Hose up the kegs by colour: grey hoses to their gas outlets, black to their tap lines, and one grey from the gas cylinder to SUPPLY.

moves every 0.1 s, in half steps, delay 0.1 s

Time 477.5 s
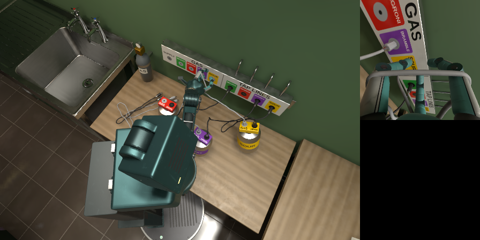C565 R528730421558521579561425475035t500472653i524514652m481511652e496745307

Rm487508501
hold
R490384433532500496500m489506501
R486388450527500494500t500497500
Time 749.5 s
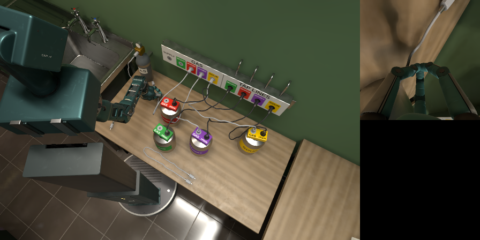C565 R458806440558574534559433545000t500495652i505503651m495503652e421727368

R497542505t500533473i464479460m537479459
R493538504t500541461i457475442m543475441
R479526496
R465514489
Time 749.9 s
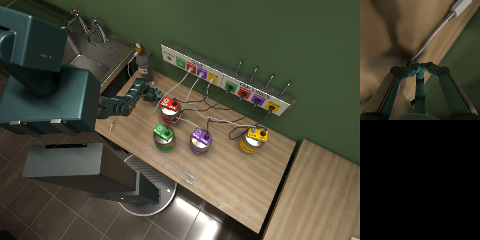C565 R457815441558574534559433545000t500495652i505503651m495503651e422724376

R455508481
R451504479t500542462i456475443m544475442
R446504474
R441502469i456475442
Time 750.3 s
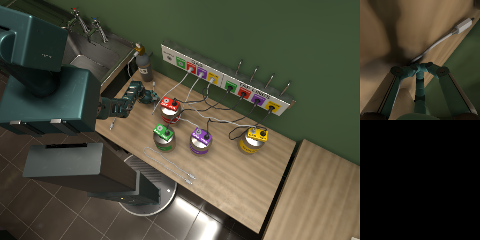C565 R448817438558574534559433545000t500495652i505503651m495503651e418727370

R438500466
R438500466
R438500466
R438500466
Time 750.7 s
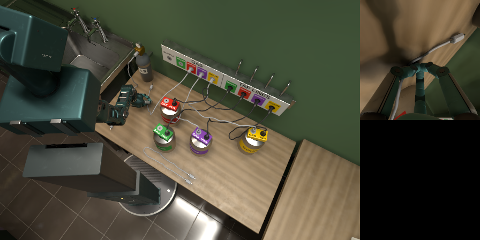C565 R435817431558574534559433545000t500495652i505503651m495503651e413730361

R442500465
R447502462
R453502459
R455500458
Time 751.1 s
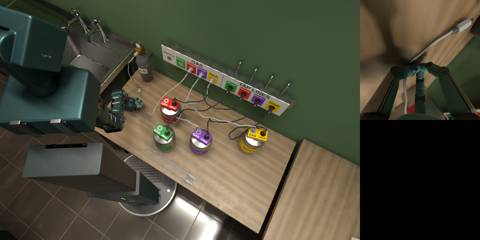C565 R425817424558574534559433545000t500495652i505503651m495503651e411731355

R457500458
R457500460
R470496473
R485490489
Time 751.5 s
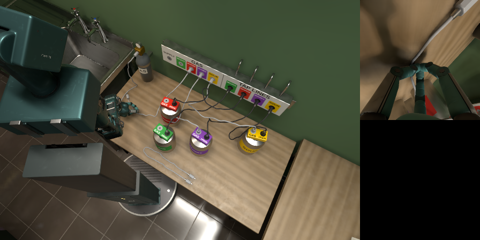C565 R415817414558574534559433545000t500495652i505503651m495503651e411733347

R501476504
R509462513i457475443
R513450516t500531475i465480462m535480461
R511444516t500505493i490494489m510494489
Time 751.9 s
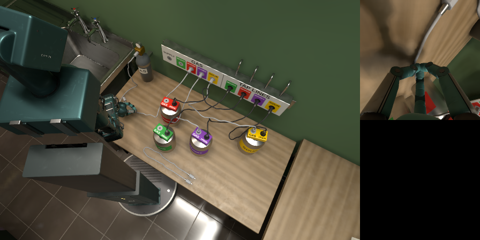C565 R415811415558574534560433545000t500495652i505503651m495503651e412733345

R511446512t500485500i512507500m488507500
R509454513t500483501i515508502m486508502
R506472507
Rm493504502
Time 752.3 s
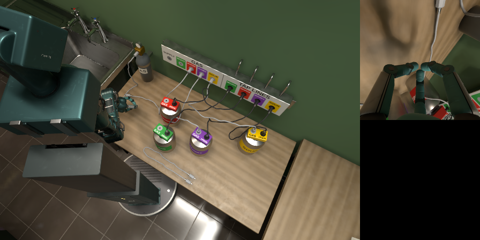C565 R417801418558574534560433545020t500480652i516509651m485509651e412733344

hold
hold
R496484519497504507500t500497500i502501500m497502500
R490466543495508515500t500494500i505503500m494503500
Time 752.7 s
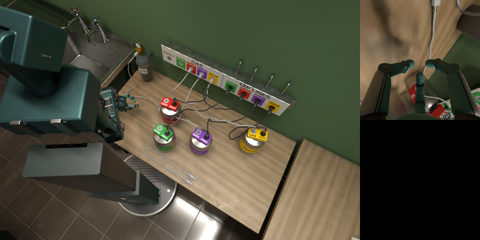C565 R417800418558574534559433545029t500477652i520512653m480511653e412733344

R484442573493512524500i505503500
R482428590490516531500
R480416602489516537500
R480412602490516539500
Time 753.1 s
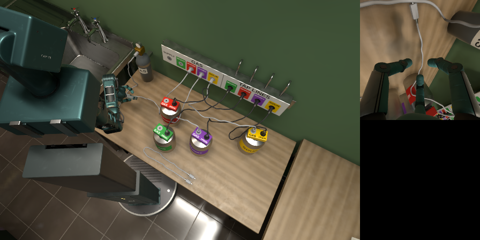C565 R413788433546586524575448542041t500471652i525514653m475514653e411729364

R480408602490514541500
R482408600490512541500
R483412595492510538500
R485418585493510536500
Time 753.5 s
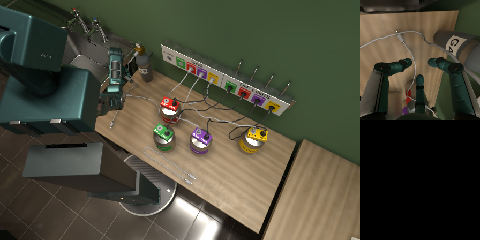C565 R409772451524596515588472538042t500471652i525515653m475515653e413720384

R489434566496508529500
R493454544498504521500
R494476522500502510500
hold
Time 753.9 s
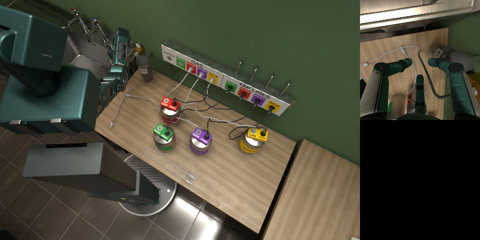C565 R405757466503599510594493533042t500471652i525515653m475515653e417706400

hold
R500502500500500500500
hold
hold
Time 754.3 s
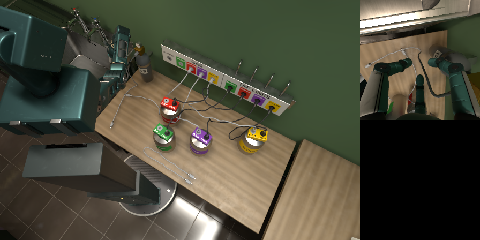C565 R405757466503599510594494533042t500471652i525515653m475515653e417706400

B499500500
B490500500
B475500500
B459500497
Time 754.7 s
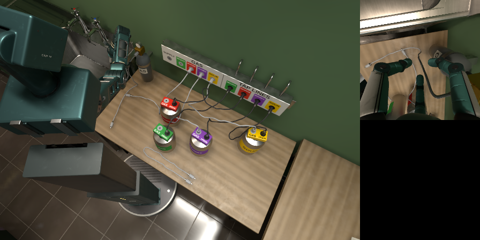C565 R405757466503599510594494533042t500471652i525515653m475515653e417706399

B451501492
R501490485 B452501492
B461501494
B478501496
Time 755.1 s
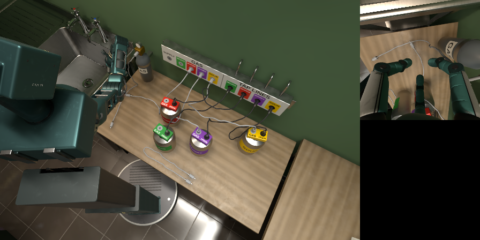C565 R405756443503599511594494534042t500471652i525515653m475515653e417706377

hold
hold
hold
hold
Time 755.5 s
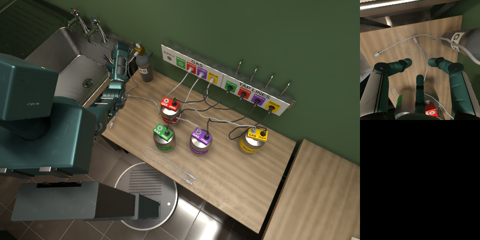C565 R407757441503599511594494532042t500471652i525515653m475515653e419706376

hold
hold
hold
hold
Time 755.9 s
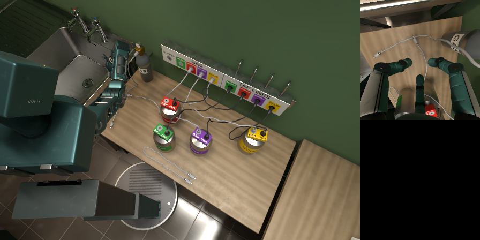C565 R406757441503599511594494533042t500471652i525515653m475515653e418706376

hold
hold
B500500500
R499504496e500506500
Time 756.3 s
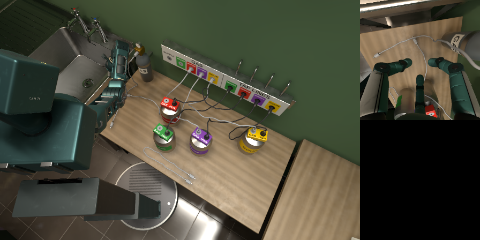C565 R406757442503599510594494533042t500471652i525515653m475515653e418706376

R500516498e500518500
R500532502e500532500
R500542502e500542500
R500552502e500546500
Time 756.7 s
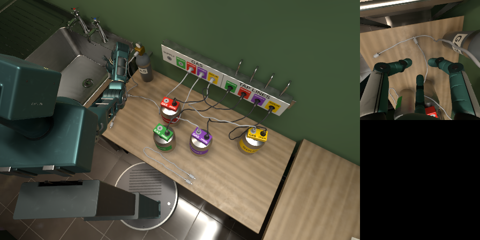C565 R406760441503599510594494533042t500471652i525515653m475515653e418709376

R500556500e500546500
R500552498e500546500
R500546498e500546500
R500544500e500546500
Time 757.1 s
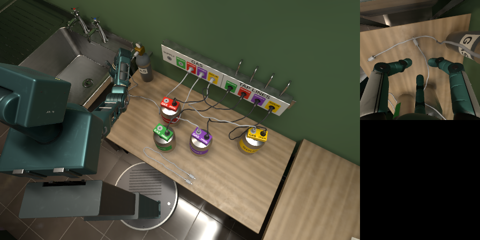C565 R406773441503599510594494533042t500471652i525515653m475515653e418721376

R500544502e500544500
R500544500e500544500
R500542500e500544500
R500542498e500544500
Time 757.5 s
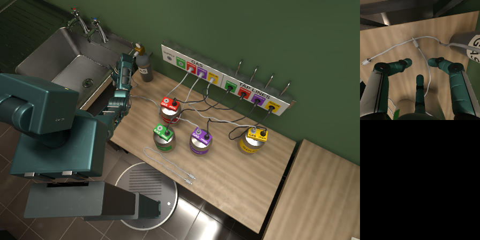C565 R406781442503599510594494533042t500471652i525515653m475515653e418728376

R500542500e500542500
R500542500e500542500
R500542500e500542500
R500540500e500542500
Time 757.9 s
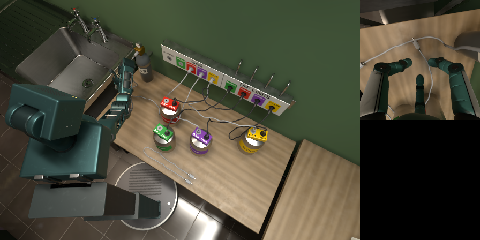C565 R406790441503599510594494533042t500471652i525515653m475515653e418737376

R500540500e500542500
R500542500e500544500
R500540500e500544500
R500534500e500544500
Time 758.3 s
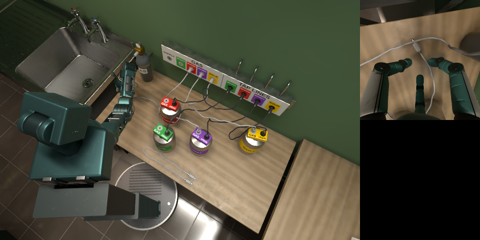C565 R406798442503599510594494533042t500471652i525515653m475515653e418746376

R500522500e500534502
R500510500
hold
hold
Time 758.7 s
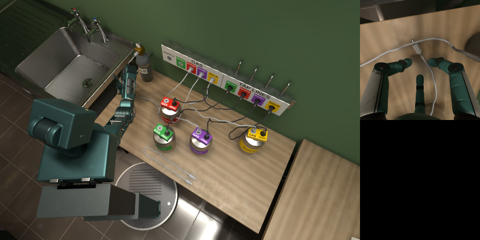C565 R406803442503599510594494533042t500471652i525515653m475515653e418752376

hold
hold
hold
R500500498500500502500
hold
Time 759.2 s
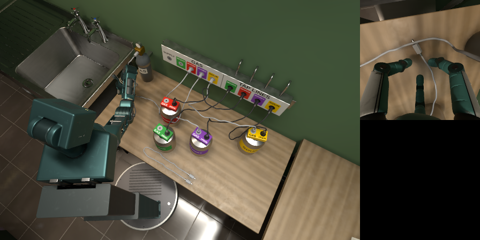C565 R406803441503599510594494533042t500471652i525515653m475515653e418752376

R500500498
hold
hold
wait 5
R493522506500502500500
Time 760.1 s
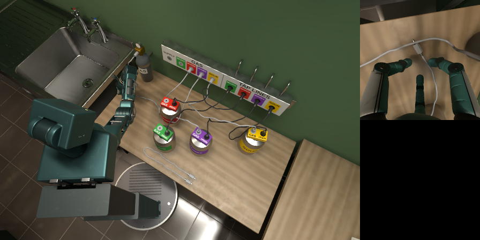C565 R406803441502599511594495533042t500471652i525515653m475515653e418753375

R487544509500504500500
R488554511
R491550508500502500500
R495544507
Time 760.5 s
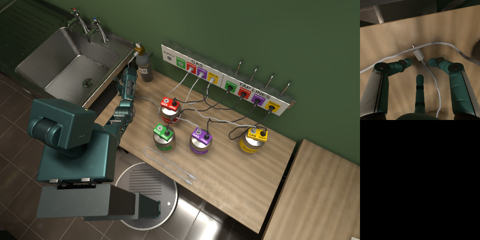C565 R404811443502599510595495531042t500471652i525515653m475515653e417752376

R499538504
R501522504
hold
R500504500
